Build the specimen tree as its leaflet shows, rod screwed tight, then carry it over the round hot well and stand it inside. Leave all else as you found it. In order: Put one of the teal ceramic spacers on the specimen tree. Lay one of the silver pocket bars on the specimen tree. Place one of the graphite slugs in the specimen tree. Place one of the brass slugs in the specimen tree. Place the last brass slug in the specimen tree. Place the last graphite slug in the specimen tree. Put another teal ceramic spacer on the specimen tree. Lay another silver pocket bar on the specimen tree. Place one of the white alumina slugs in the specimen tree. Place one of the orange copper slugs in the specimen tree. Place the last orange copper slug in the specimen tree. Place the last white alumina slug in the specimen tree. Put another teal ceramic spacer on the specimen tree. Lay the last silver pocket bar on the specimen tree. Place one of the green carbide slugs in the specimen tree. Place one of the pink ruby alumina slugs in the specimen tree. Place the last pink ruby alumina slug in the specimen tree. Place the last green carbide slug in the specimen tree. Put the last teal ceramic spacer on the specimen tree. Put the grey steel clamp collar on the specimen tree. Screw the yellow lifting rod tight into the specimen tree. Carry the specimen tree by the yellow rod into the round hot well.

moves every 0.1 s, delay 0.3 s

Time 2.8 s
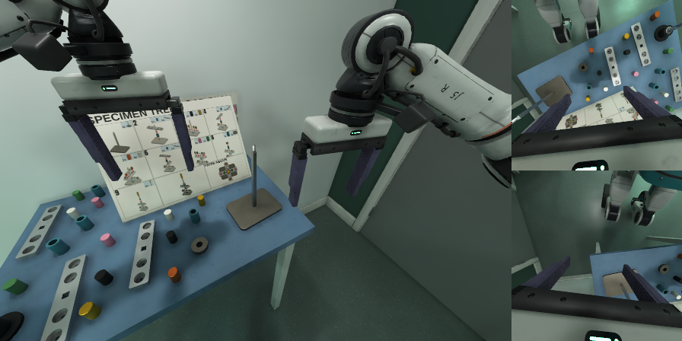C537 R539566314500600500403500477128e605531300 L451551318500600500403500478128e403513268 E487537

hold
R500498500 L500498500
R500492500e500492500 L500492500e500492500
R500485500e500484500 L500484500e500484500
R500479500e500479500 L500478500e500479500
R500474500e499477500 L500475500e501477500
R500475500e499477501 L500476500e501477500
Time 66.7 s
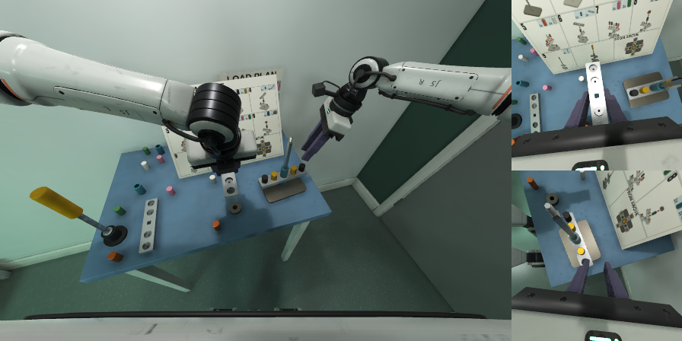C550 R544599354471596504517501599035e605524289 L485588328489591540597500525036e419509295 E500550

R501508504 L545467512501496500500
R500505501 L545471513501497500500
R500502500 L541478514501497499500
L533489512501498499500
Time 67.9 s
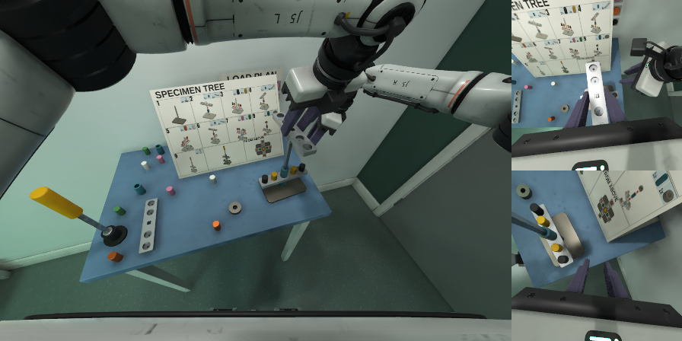C550 R547604365475597506524500597035e597528294 L526564339485591539593500536036e463504293 E500550

L500509500
L500512500
L500512500
L500512500
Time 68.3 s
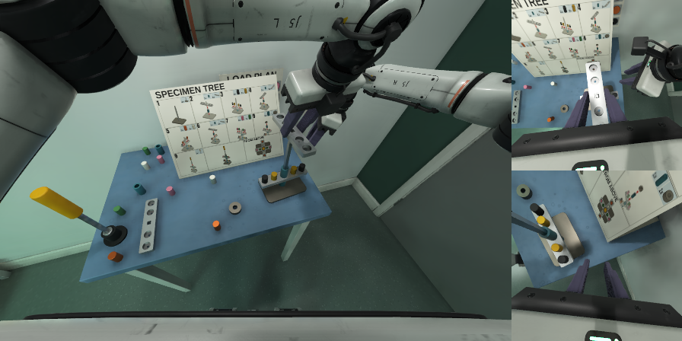C550 R547604365475597506524500597035e597528294 L526566339485591539593500536036e463504294 E500550

L500513500
L500516500
L500521500
L499526500
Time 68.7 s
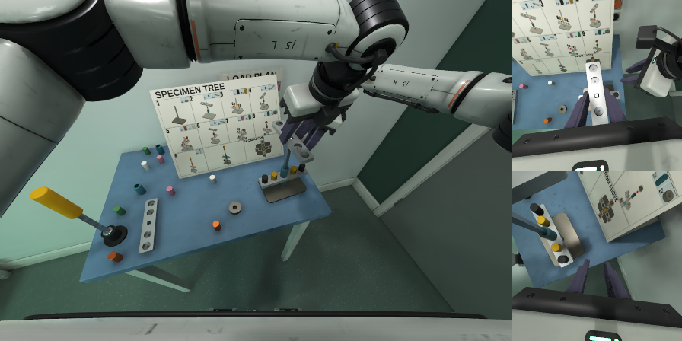C550 R547604365475597506524500597035e597528294 L526572339485591539593500536036e463507295 E500550

L500530500
L500531501
L500530501
L500526500
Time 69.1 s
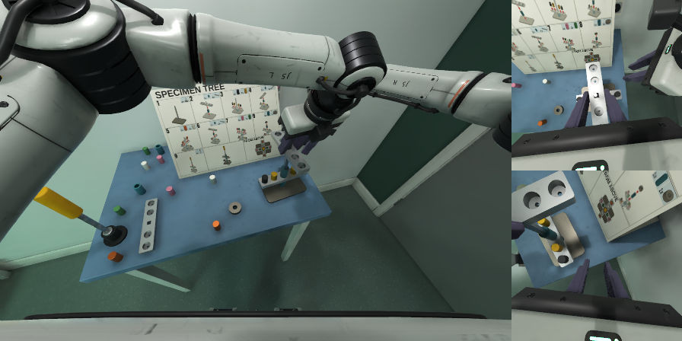C550 R547604365475597506524500597035e597528294 L526582339485591539593500536036e463511296 E500550

L500522500
L500515500
L500508501
hold
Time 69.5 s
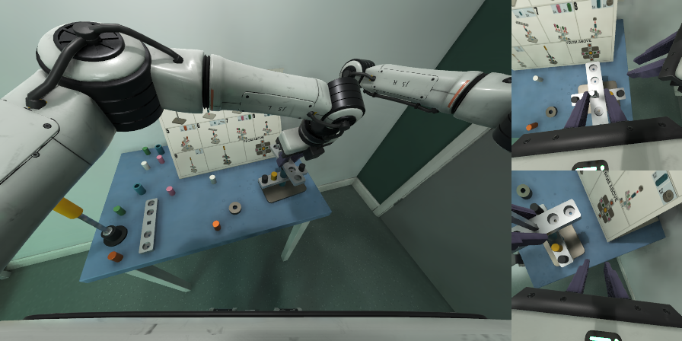C550 R547604365475597506524500597035e597528294 L526595339485591539593500536036e464517298 E500550

L499501500
hold
hold
L500501501500499500510
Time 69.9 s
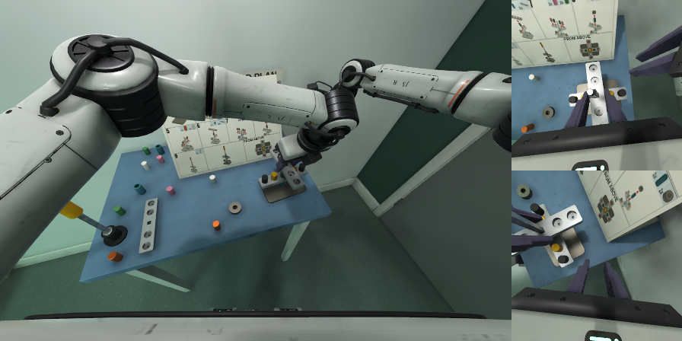C550 R547604365475597506524500597035e597528294 L526598339485591539593500536036e464520298 E500550

hold
hold
hold
L500501500
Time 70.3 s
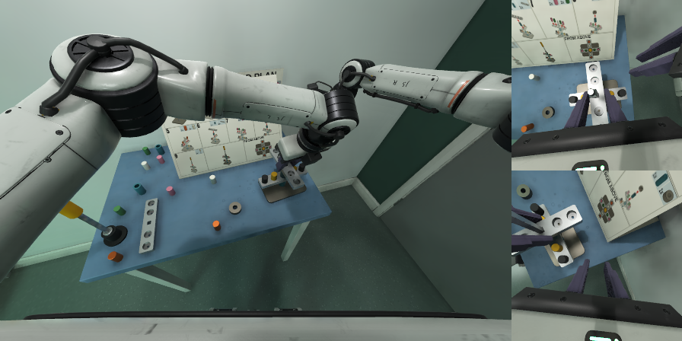C550 R547604365475597506524500597035e597528294 L526598339485591539593500536036e464520298 E500550

hold
L501499498
L503494492
L505489486
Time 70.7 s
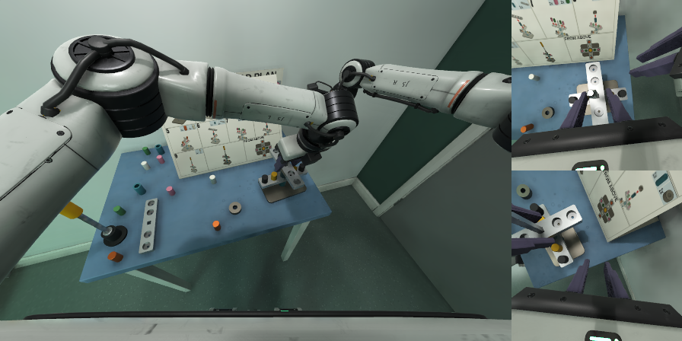C550 R547604365475597506524500597035e597528294 L526598339485591539593500537046e464520298 E500550

L503486483500501500500
L498486481500502500500
L482489481500505500500e478483502
L466491481500508500500
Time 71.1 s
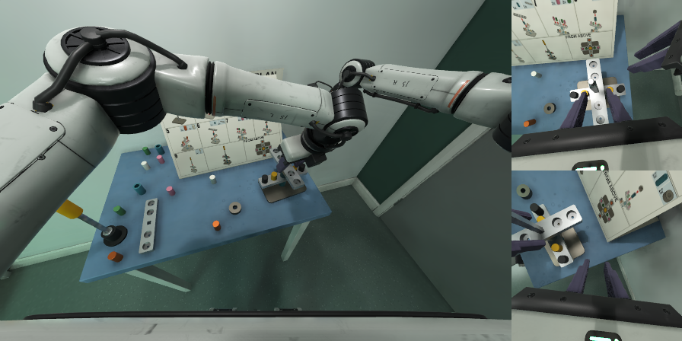C550 R547604365475597506524500597035e597528294 L527595335485591540593499536046e465518297 E500550

L452495485500511500500
L445499490499514500500
L441502497499514501500
L440504501499514501500
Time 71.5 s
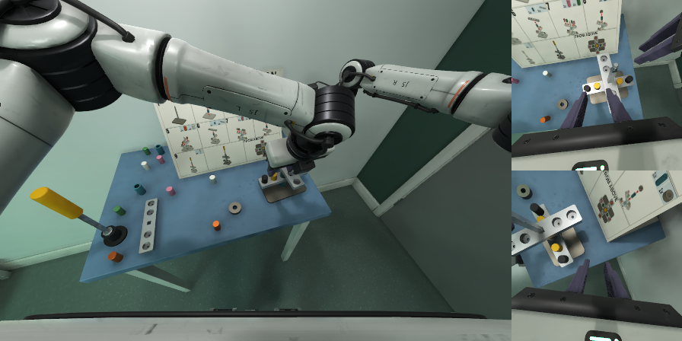C550 R547604365475597506524500597035e597528294 L517590327489590542596499527046e454511298 E500550

L441506505499513501500
L441507509499512501500e434503475
L442508512499511501500
L443508513500511500500
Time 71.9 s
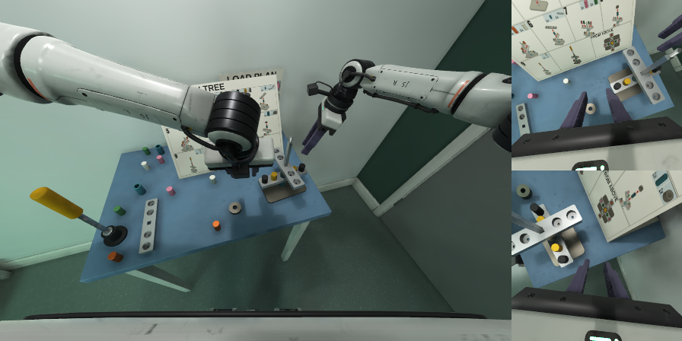C550 R547604365475597506524500597035e597528294 L491591326499590543600499505046e423509296 E500550

L444509515500511500500
L444509518500510501500
L445509520500510501500e466512464
L445510521500511501500e472512466
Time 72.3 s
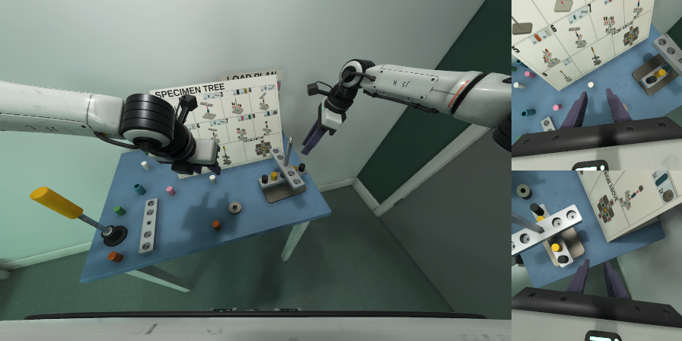C550 R547604365475597506524500597035e597528294 L465595331506590542599499487046e395513283 E500550

L445509522500511501500e479511471
L446510522500511500500e484511476
L447510523501511500500e489512483
L446511523500511501500e494510491
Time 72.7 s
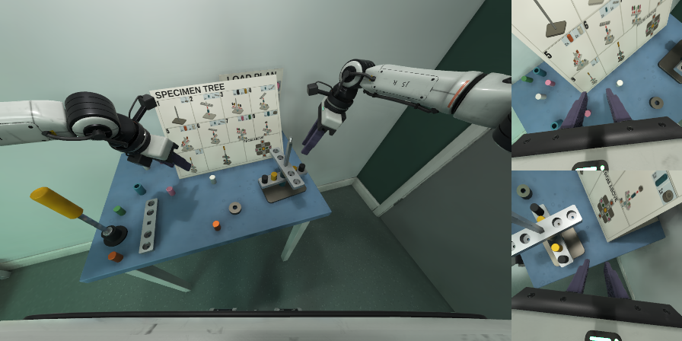C550 R547604365475597506524500597035e597528294 L440599340513591540596500471046e378520266 E500550

L447511524500510501500e499508500
L449512524501509501500e502508506
L456513521501506501500
L465513516501504501500
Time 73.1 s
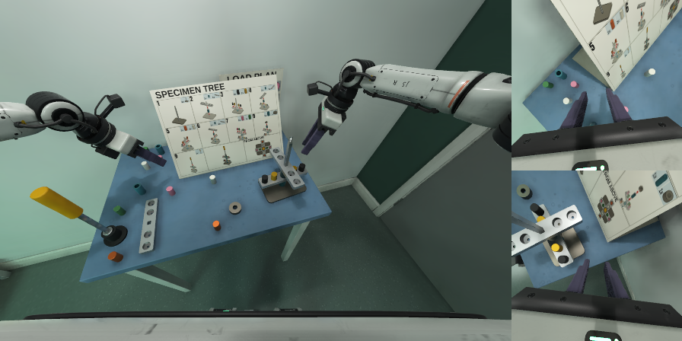C550 R547604365475597506524500597035e598528294 L416604351519591537590499456046e373525259 E500550

L479512510
L491510504
L497506501
L499503500
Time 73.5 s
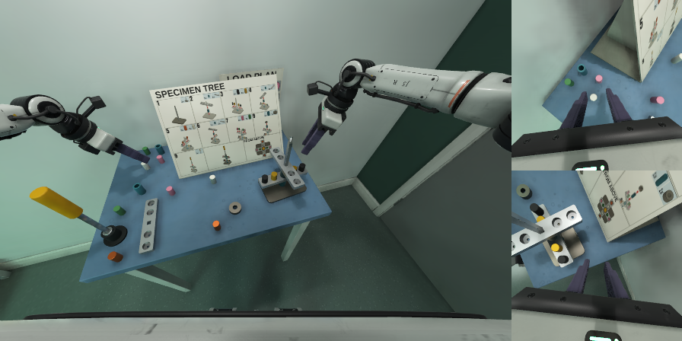C550 R547604365475597506524500597035e598527294 L399609359522591536586499448046e374528262 E500550

hold
hold
hold
L500509500
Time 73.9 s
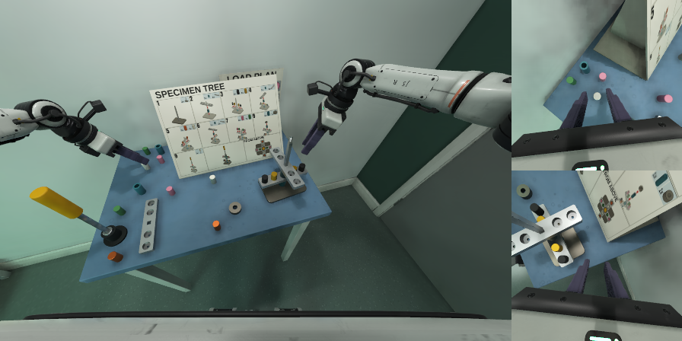C550 R547604365475597506524500597035e597528294 L397612359522591536586500448046e375530263 E500550

L500517500
L500517501
L500512501
L501507500
hold
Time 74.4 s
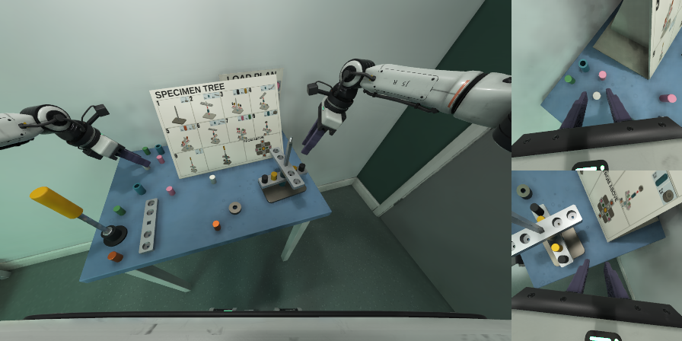C550 R547604365475597506524500597035e597528294 L397616359522591536586500448046e375531264 E500550

L500501500
hold
hold
hold
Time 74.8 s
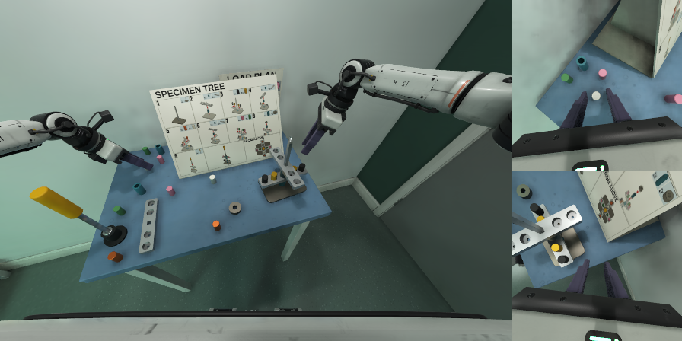C550 R547604365475597506524500597035e597528294 L397619359522591536586500448046e376533264 E500550

L500500500500500500467
hold
hold
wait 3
R498495500 L500496500
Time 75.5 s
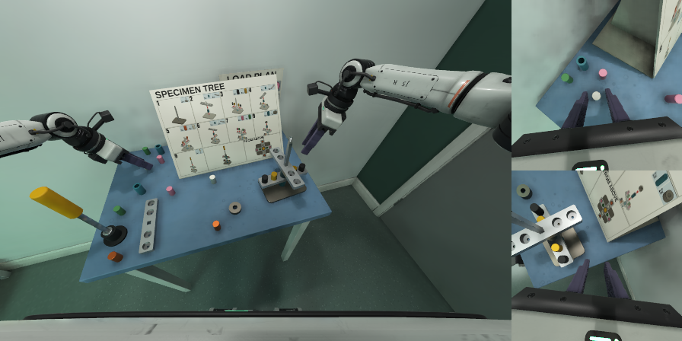C550 R547604365475597506524500597035e597528294 L397620359522591536586500448031e376533264 E500550

R494486501 L500489500500500500493
R482479499 L504482497500501500504
R467475495 L512478492
R455477488 L523477487500503500500
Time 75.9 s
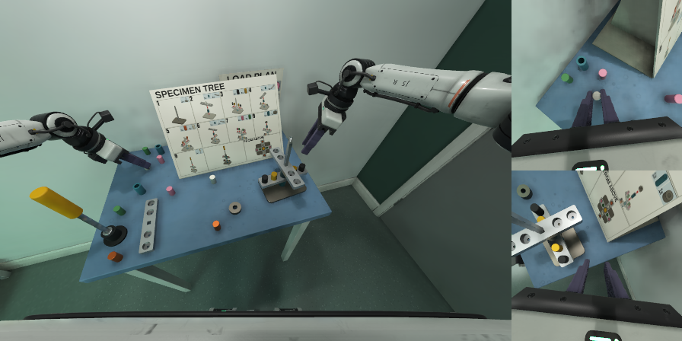C550 R547603365475597506524500597035e597527294 L397619359522591536586500448018e376532264 E500550

R449484480500501500500 L535478482500506499500e495489489
R447491473 L543479481500509499500e497490493
R449495468500502500500 L547482482500510499500e499493497
R451500464 L550485485501511499500e502494503
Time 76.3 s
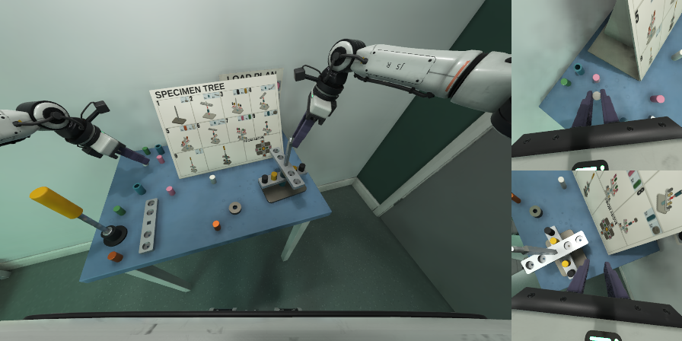C550 R534593362475597506524500597035e592522296 L403610356522591536584501446018e374529260 E500550

R453503461500502501500 L551486487501511498500e504495507
R456507458 L552487489501510498500e507495512
R458509456500502500500e480490502 L552488492501510498500e509493515
R460512454e477490503 L553489495502510498500e513493518
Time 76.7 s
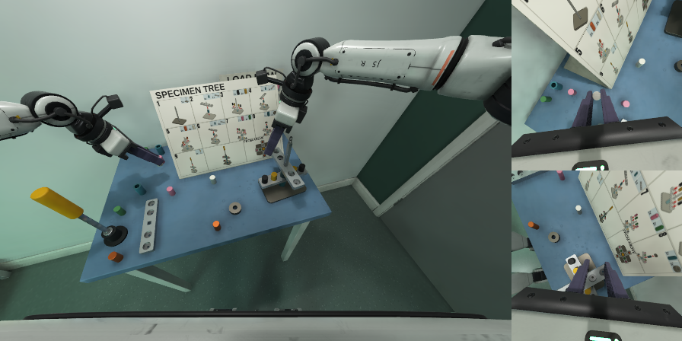C550 R511591348476597507527499596035e586517297 L423602348528590534576501434018e373526259 E500550

R463514453499502501500e476493503 L553490496502509497500e515493521
R466517453499502501500 L553490497501509497500
R468520452500502500500 L553490498501509498500
R473523454500502500500 L553491500501508498500
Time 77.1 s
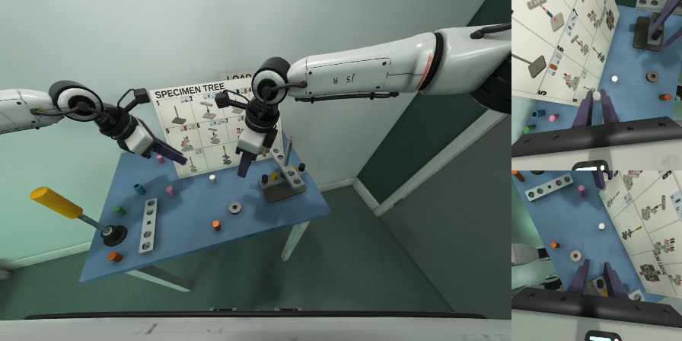C550 R491595329476597508529499596035e577512298 L447596344535588530565501424018e377522266 E500550

R479524460500502501500 L554491501501508498500
R486522471 L554491502501509498500e530493526
R493517485 L553492503502508497500
R497510494499500500500 L553492503502508497500
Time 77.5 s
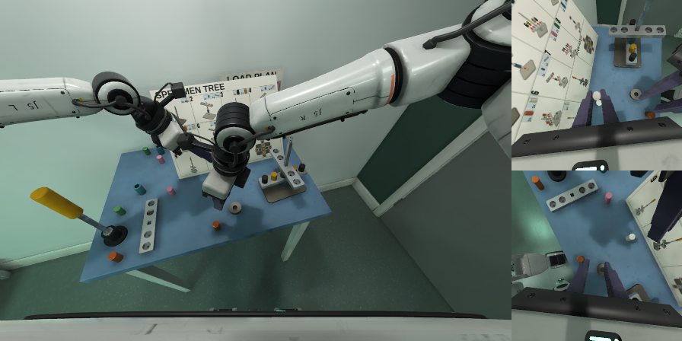C550 R478604308476597509533499595035e564511299 L471592344542587527554500416018e387520277 E500550

R499505498 L553492503501509498500
R500502500 L552494504501509498500
L551495504501507497500
R500500500 L545498504501506497500
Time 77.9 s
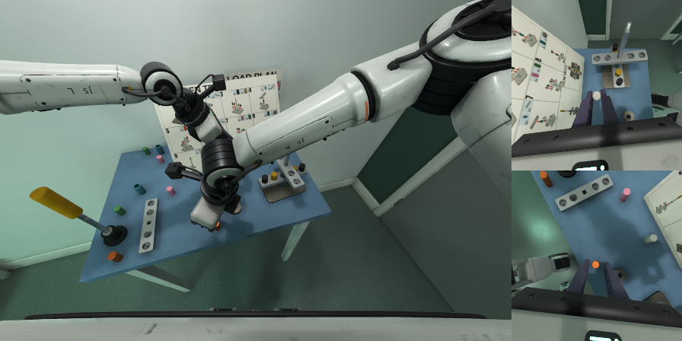C550 R473612299476597509534500594035e557514300 L495588345548585522542500409018e401518288 E500550

L535501503501505498500
L523504502
L511506501501501499500e510499503
L503506500e503499501
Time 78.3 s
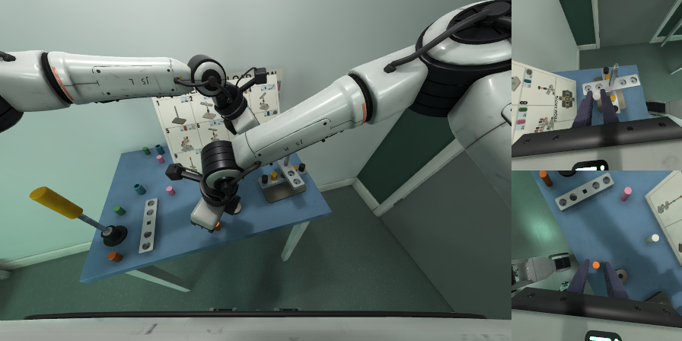C550 R473612299476597509534500594035e557514300 L517587346553583517531499405018e417520297 E500550

L501503500e500501500
Le500501500
hold
hold
